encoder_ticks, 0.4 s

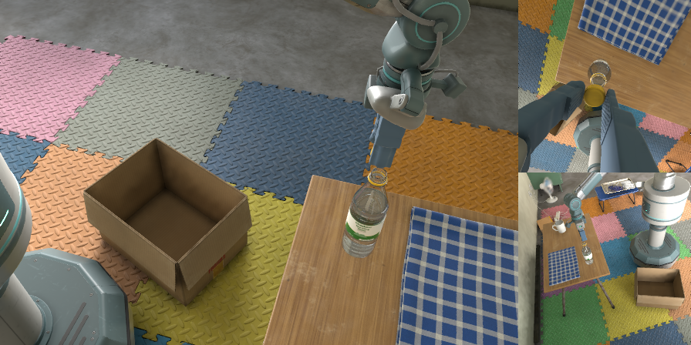R joints -20 64 52 -1 65 -164, 718 249 784, 0 -2 -100, 9 -100 2, 30. Torso joints 79. Camera 673 -296 1321, -17 64 -75, 96 28 2
1816,2775,2639,2034,2786,177,30,79

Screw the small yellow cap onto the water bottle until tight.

1818,2815,2613,2034,2773,176,0,79
